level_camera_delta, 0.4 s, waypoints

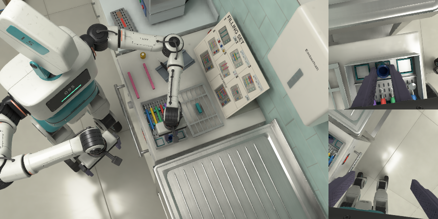R -182 1232 268, 0 100 0, -68 0 -73, 128. L 79 1543 445, 3 100 -7, -94 0 -34, 29. Base. Camera 1576, 3 93 35, 100 -3 0

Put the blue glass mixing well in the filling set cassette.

R500500500 L500500501500500500515 B500500500
